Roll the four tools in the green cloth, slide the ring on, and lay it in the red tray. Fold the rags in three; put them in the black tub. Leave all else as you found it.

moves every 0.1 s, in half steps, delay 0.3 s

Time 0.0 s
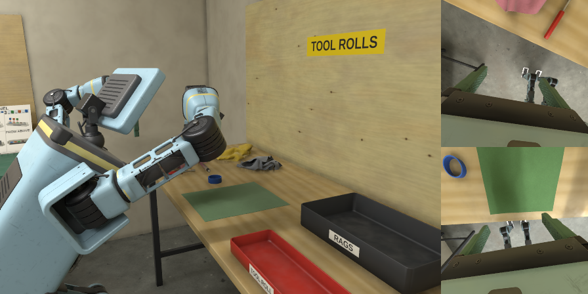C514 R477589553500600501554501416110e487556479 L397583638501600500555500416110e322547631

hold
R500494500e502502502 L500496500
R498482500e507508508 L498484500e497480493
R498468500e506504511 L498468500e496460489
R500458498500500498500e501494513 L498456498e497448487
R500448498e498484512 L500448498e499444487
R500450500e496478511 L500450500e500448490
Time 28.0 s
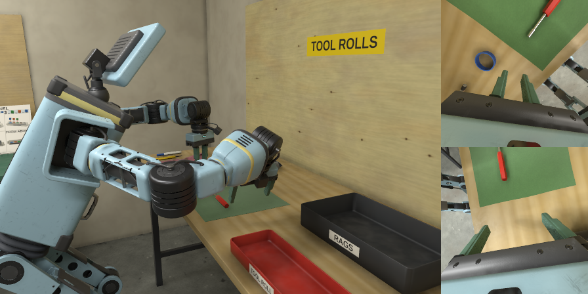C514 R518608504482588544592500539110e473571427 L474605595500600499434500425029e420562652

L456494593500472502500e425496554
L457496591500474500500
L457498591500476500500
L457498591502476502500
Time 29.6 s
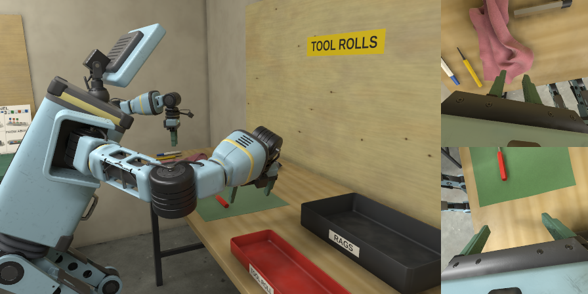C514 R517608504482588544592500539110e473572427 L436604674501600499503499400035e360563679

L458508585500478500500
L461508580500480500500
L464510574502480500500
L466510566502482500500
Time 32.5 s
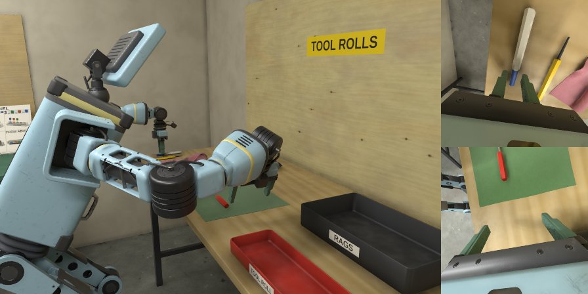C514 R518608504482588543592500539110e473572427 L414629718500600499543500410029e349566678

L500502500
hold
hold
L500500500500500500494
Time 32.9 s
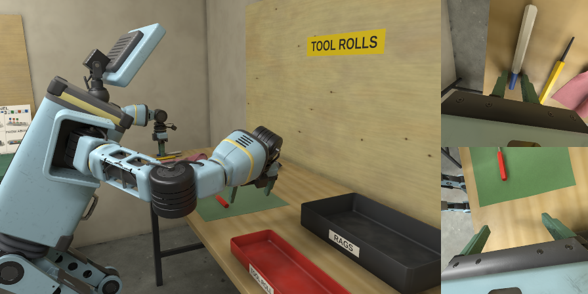C514 R518608504482588543592500539110e473572427 L414630718500600499543500410029e349566678

hold
L500500500500500500494
hold
L500500500500500500494
hold
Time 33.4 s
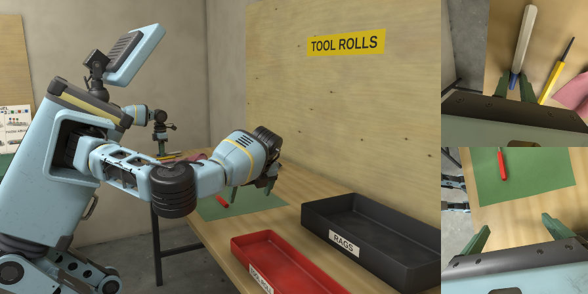C514 R518608504482588543592500539110e473572427 L414630718500600499543500410018e349566678

L500500500500500500495
hold
hold
hold
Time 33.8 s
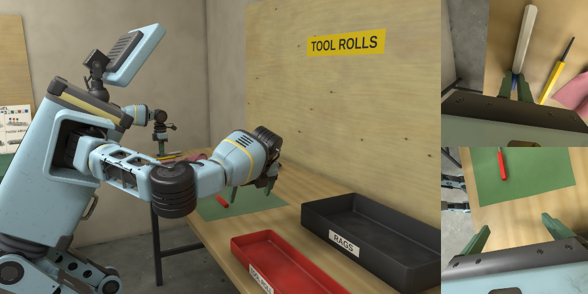C514 R518608504482588543592500539110e473572427 L414630718500600499543500410013e349566678

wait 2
L500488500500502500500
L500476498500504500500
L503460495500506500500
L506452493500506500500
L506452491500508500500
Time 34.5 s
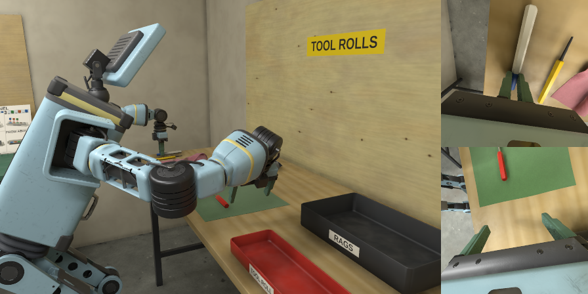C514 R518608504482588543592500539110e473572427 L414627718500600499542500409013e349566678

L506458489500508500500
L510468482500510500500
L515476475500512500500
L519480465500514500500
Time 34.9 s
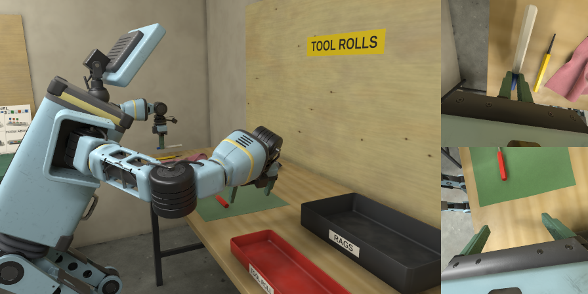C514 R518608504482588543592500539110e473572427 L415618716500600500537500407013e348564678

L524480454500516500500
L530482443500518500500
L536482434498520500500
L540482425498522500500
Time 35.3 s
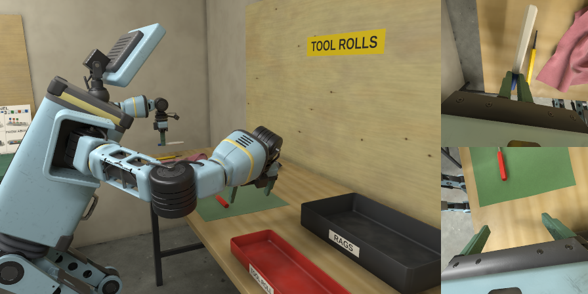C514 R518608504482588543592500539110e473572427 L419613709500600500527500404013e349563678

L543484419500524500500e522492503
L545486413500524500500
L547486410498524500500
L550488406498526500500
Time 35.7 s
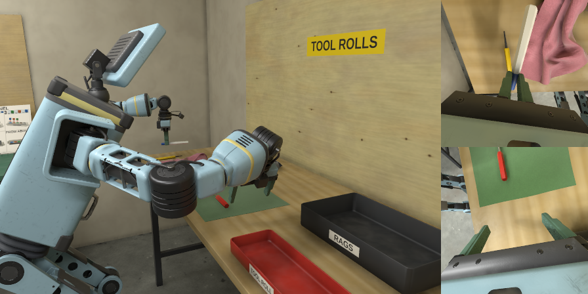C514 R518608504482588543592500539110e473572427 L428609691500600500508500400013e352563678

L553488403498528500500
L551490402500526500500
L550492406500526500500e562496495
L550494408498524500500e567494491
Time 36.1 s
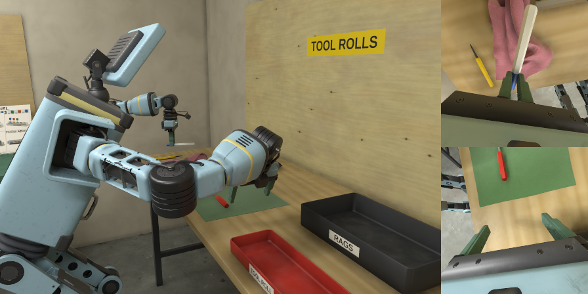C514 R518608504482588543592500539110e473572427 L438606673500600500491500400013e362563678

L550494408498524500500e570496488
L547496414500524500500e571500484
L546496416500524500500e569498482
L543502419498522500500
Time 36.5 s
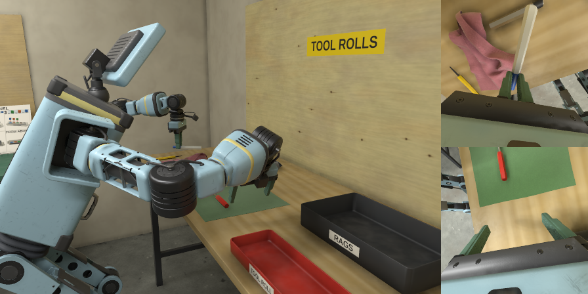C514 R517609504481588543592500539110e473572427 L448605652500600500473500404013e377562677

L543502419498522500500
L546500418500524498500
L548504414500526498500
L551506413498526500500e577498455
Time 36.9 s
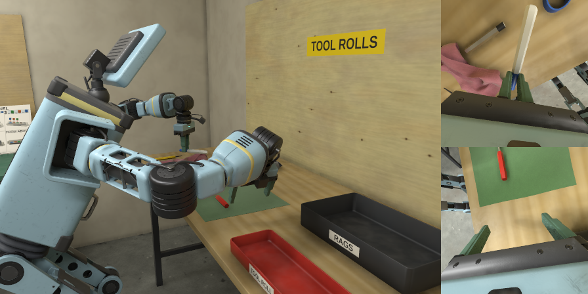C514 R518608504482588543592500539110e473572427 L459605632500600500454500411013e392562672

L552508409498526500500e576498450
L552508409500528500500e573500446
L551510411500528500500e572506437
L551510413500528498500e569502433
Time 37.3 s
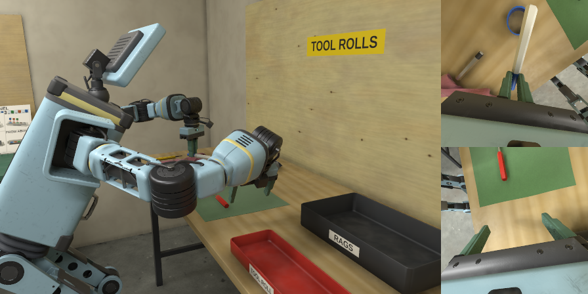C514 R518608504482588543592500539110e473572427 L469606615500600499440499420013e409562662

L548514414500526498500e561502433
L548512418498524498500e557502430
L545512421498524500500e552502429
L539514429500524500500
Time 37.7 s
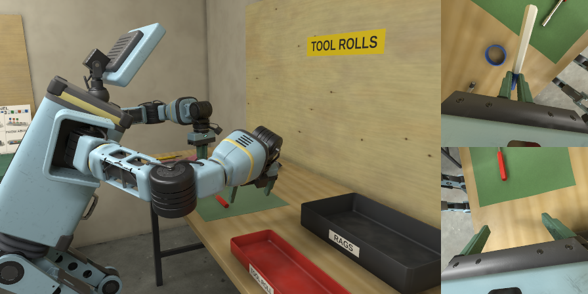C514 R518609504482588543592500539110e473572427 L480608596499600500424500434013e423563647

L538512434500522498500
L533514441498518498500
L529514449498514500500
L523516460500512500500
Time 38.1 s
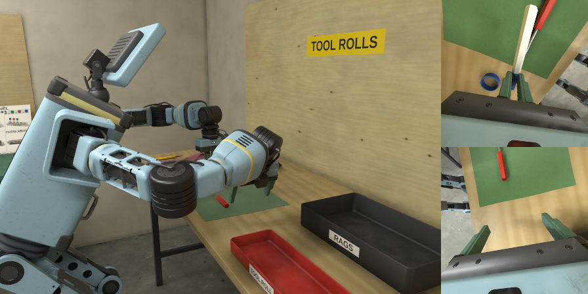C514 R518608504482588543592500539110e473572427 L489611580499600500414500449013e433564632

L517514469500510498500
L511516478500506498500
L508520483500504500500
L507526485500504500500
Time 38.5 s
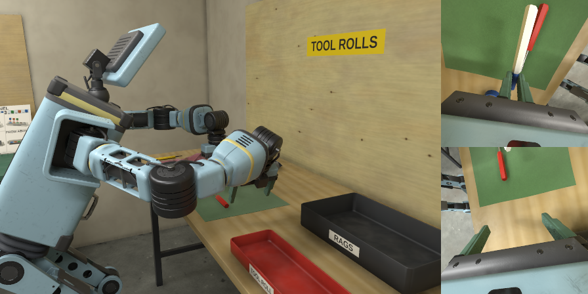C514 R518608504482588543592500539110e473572427 L494614570500600500409500458013e437565623

L507528485500504500500
L505526487
L504522491500502500500
L503518495
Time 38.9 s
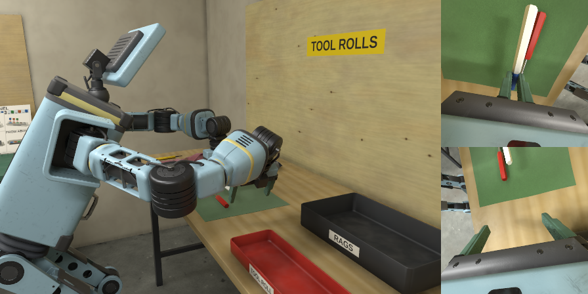C514 R518608504482588543592500539110e473572427 L496619567500600500408500460013e438568619

L503514496
hold
hold
hold
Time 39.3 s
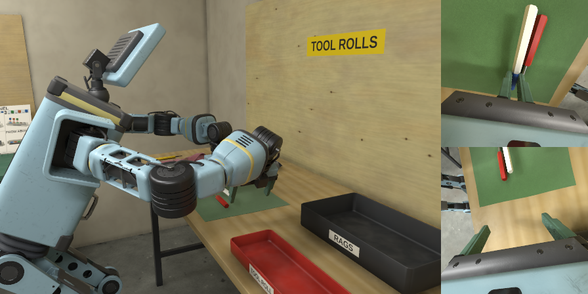C514 R518608504482588543592500539110e473572427 L496623566500600500408500461013e439570617

L500504500500502500500
L500510500
L498516498e498504502
L498520498e498504502
L500518500500502500500
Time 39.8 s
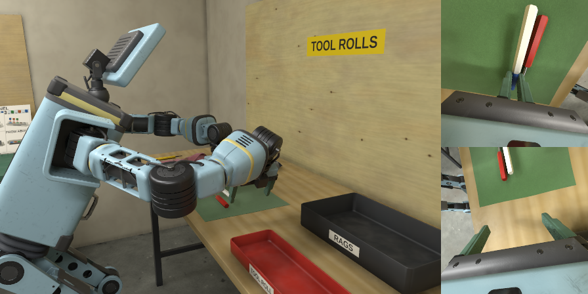C514 R518608504482588543592500539110e473572427 L496624566500600500408500462013e439571616

L500514500
hold
hold
hold
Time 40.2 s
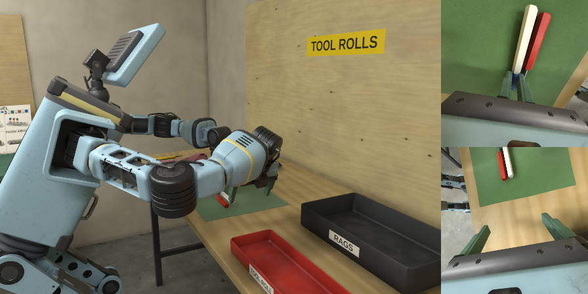C514 R518608504482588543592500539110e473572427 L496628566500600500407500462013e438572616

L500500500
L500502500
L500504500
L500504500
L500504500
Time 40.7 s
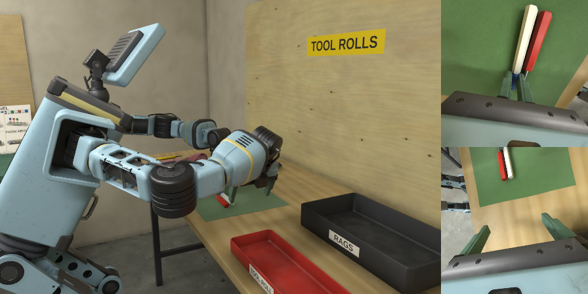C514 R518608504482588543592500539110e473572427 L496629566500600500407500462013e438572616

L500504500
hold
L500502500
L500504500
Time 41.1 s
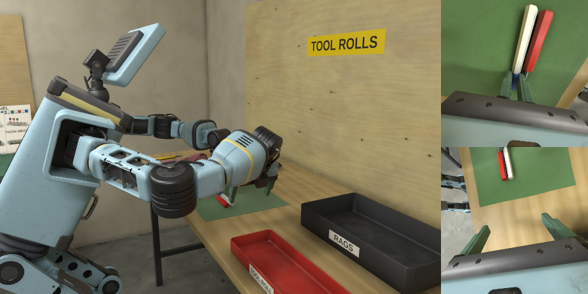C514 R518608504482588543592500539110e473572427 L496630566500600500407500462013e438573616

L500504500
L500500500
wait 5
L500500500500500500510
L502500500498498498504
hold
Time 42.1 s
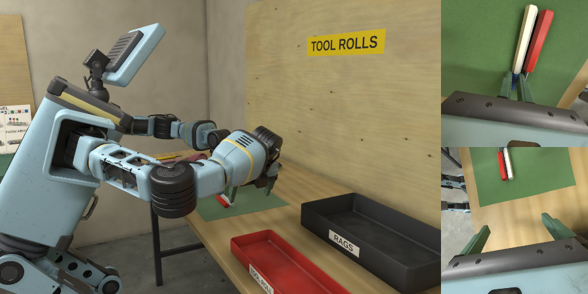C514 R518608504482588543592500539110e473572427 L496630566500600500407500462013e438573616

L500500502500500500500
hold
hold
hold
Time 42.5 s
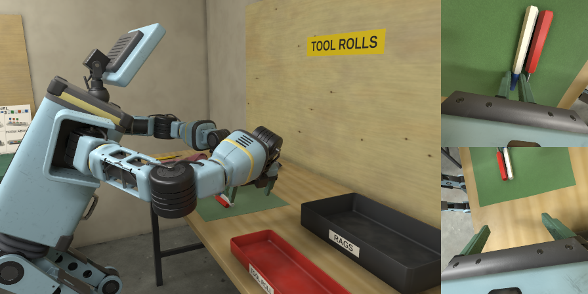C514 R518608504482588543592500539110e473572427 L496630566500600500408500462017e438573617

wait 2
L500496500
L500490500
L500482500
L500478500
L500474500
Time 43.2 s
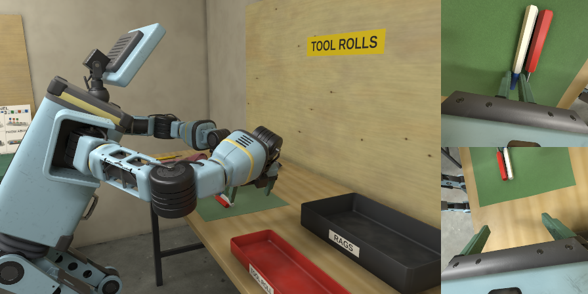C514 R518608504482588543592500539110e473572427 L496629566500600500408500462017e438573617

L500468502
L494458511500504500500
L487452522500508500500
L481452535500510500500
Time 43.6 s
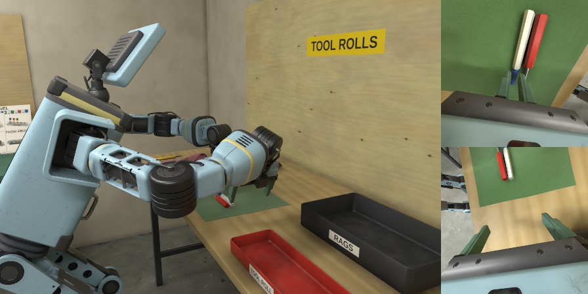C514 R518608504482588543592500539110e473572427 L496623566500600500408500462017e438570617

L475454542500514500500
L474466548500516500500
L473476550500516500503e477484552
L471484553500516500500e475486554
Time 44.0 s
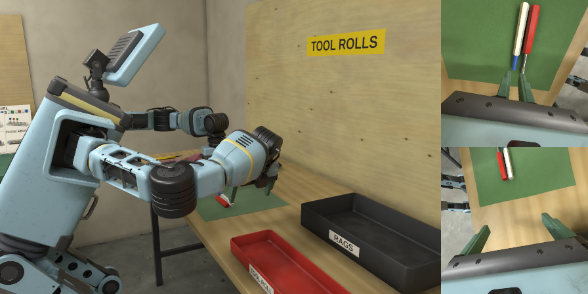C514 R518608504482588544592500539110e473572427 L491612574501600500404501471017e436565625

L468486557500518502505
L467488561500520502500
L467486563500520500500
L463488568500522500500
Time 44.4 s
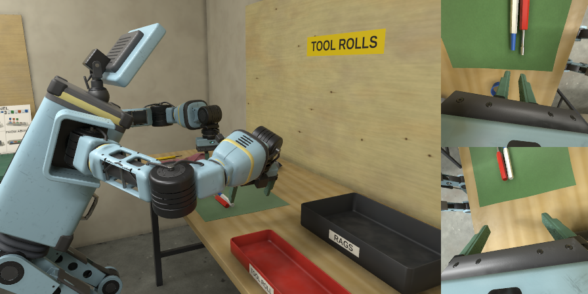C514 R518609504482588543592500539110e473572427 L486609584500600500402500482022e430563637

L463490570500522500504
L463490572500524500500e452492553
L461492571502524502500
L460492573502524500500
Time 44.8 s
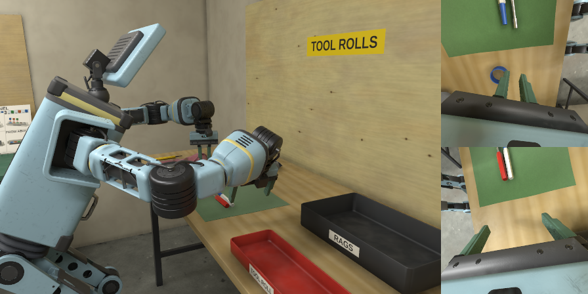C514 R518608504482588544592500539110e473572427 L478606598501600499400501498026e421563650

L460494575500524500503
L459494577500524500500
L460494575500524502500
L462496574500522502500
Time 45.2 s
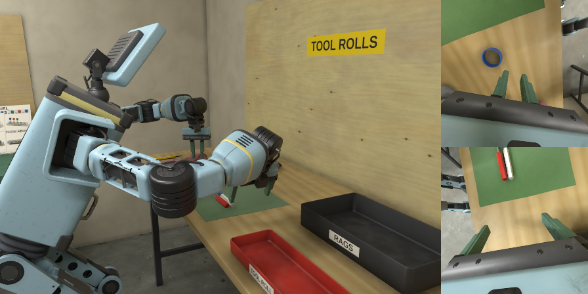C514 R518609504482588544592500539110e473571427 L469604617501600499402501518029e409562661

L462498574500522500504e438494534
L460498573500522500500
L461498571502522500500
L461500571502520500500
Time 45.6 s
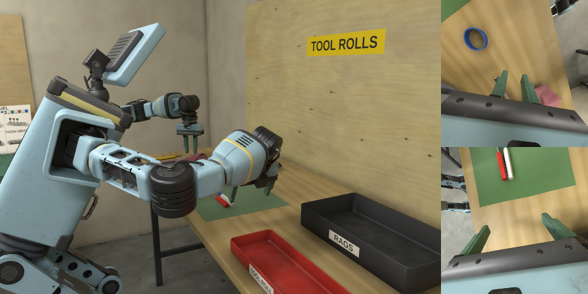C514 R518609504482588544592500539110e473572427 L461603631500600499406500533033e396562670

L460502573500520500500
L459502579500522500500
L456504583500524500500
L453506586500526502500e434496513
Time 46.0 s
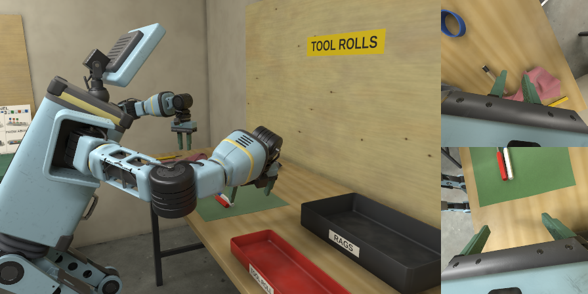C514 R518608504482588544592500539110e473572427 L452603649500600499413501549033e382563675

L453508586500526502500e437494509
L454508584502526500500
L453510586502526500500
L454512582500524500500
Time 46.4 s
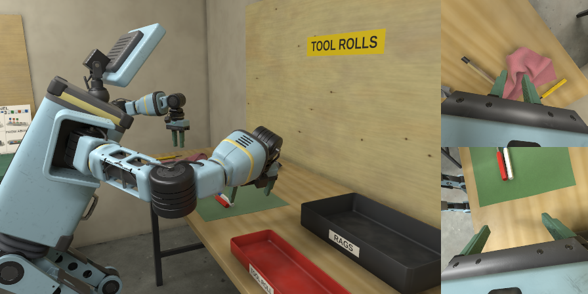C514 R518608504482588544592500539110e473572427 L443605665500600499422500563033e368562678

L457512579500524500500
L460512573500522500500
L463512568500520500500
L469514559502518500500
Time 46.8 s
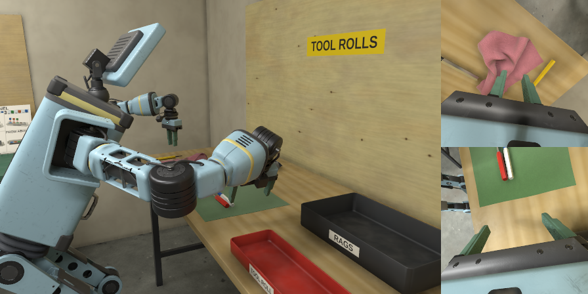C514 R518608504482588544592500539110e473571427 L433607683500600499435500576033e357563679

L473514550502516500500
L478514536500514500500
L484516527500512500500
L490520518500508500500
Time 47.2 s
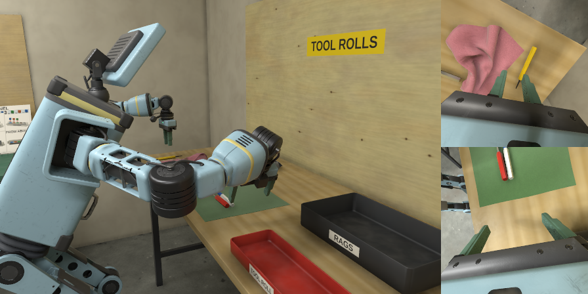C514 R518608504482588544592500539110e473571427 L426610696500600500447500584033e352564678

L492526511500506500500
L492532509500506500500
L494532507
L495528505500502500500
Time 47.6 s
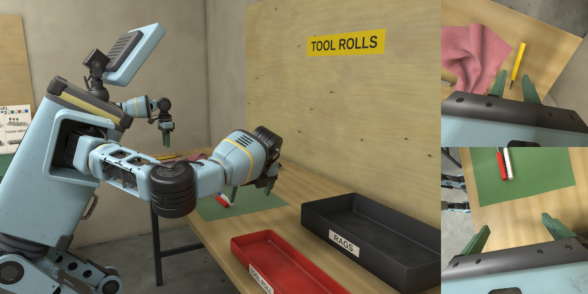C514 R518608504482588543592500539110e473571427 L424614700500600499453500588033e350564678

L498520502
L500510500500502500500
L500504500
hold
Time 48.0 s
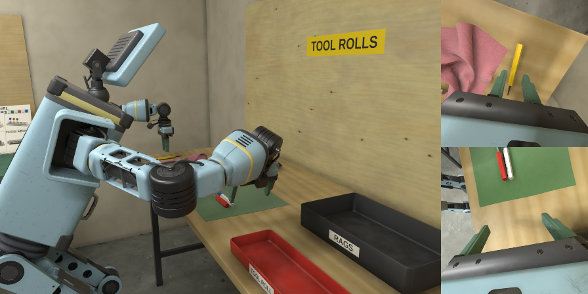C514 R518608504482588543592500539110e473571427 L423620702500600499455500589033e350566678

hold
L500504500
L500512500500500500497
L500522500
L500528498
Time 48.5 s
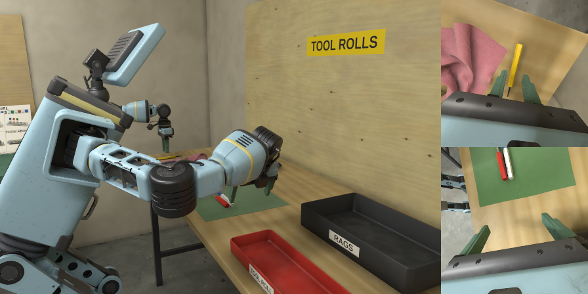C514 R518608504482588543592500539110e473571427 L423621702500600499455500589033e350566678

L500528498
L500528500
L500522500e500498500
L500516500
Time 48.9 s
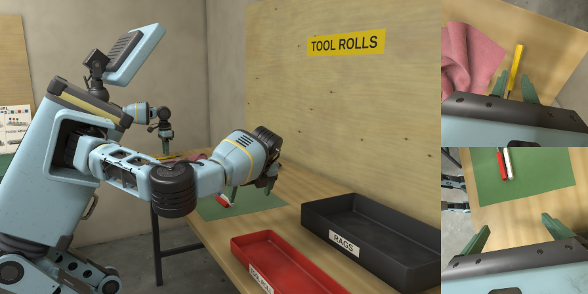C514 R518608504482588543592500539110e473571427 L423626701499600499455500589030e350567678

hold
L500502500
hold
hold
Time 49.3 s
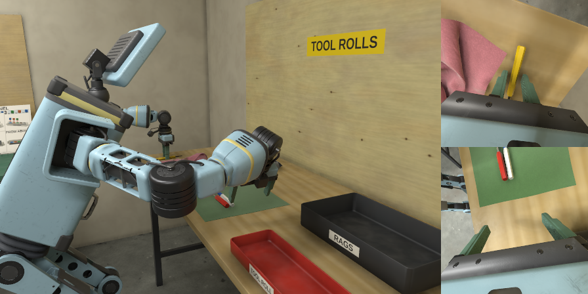C514 R518608504482588543592500539110e473572427 L423630701499600499455500589030e350567678

L500500500500500500495
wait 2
L500500500500500500495
hold
L500500500500500500495
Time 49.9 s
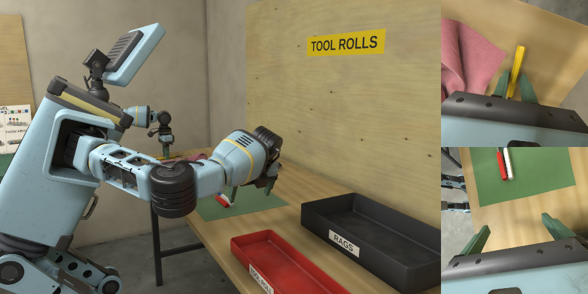C514 R518608504482588543592500539110e473571427 L423630701500600499455500589025e350567678

hold
L500500500500500500495
hold
hold
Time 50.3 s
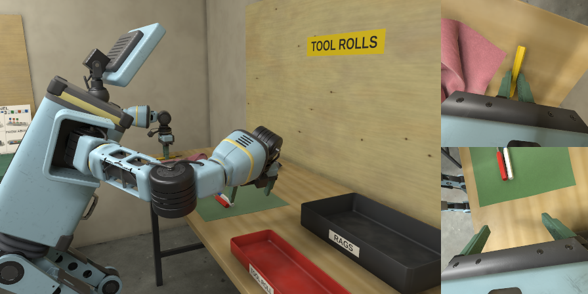C514 R518608504482588543592500539110e473571427 L423630701500600499455500589014e350567678

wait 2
L500490500
L500476498500498500500
L503460496500494500500
L503452495500494500500
L504452493500494500500
L504458491500492500500
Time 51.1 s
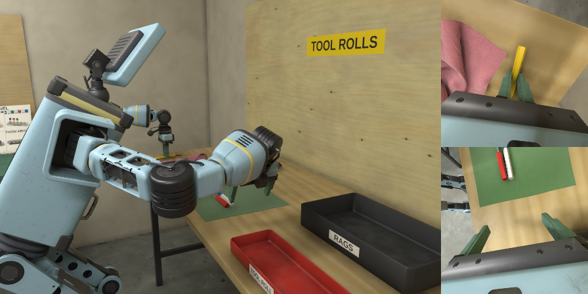C514 R518608504482588543592500539110e473571427 L423627701500600499454500589014e350566678

L507466485500490500500
L511474478500488500500
L517478467500488500500
L522480455500486500500
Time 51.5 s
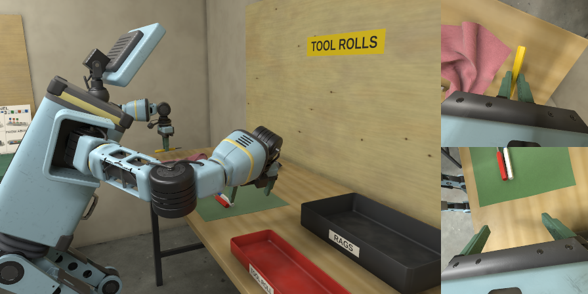C514 R518608504482588543592500539110e473571427 L423617699500600499449500586014e350564678

L526480444500482500500
L530480435500480500500
L536482426500480500500e530492502
L539482418500478500500
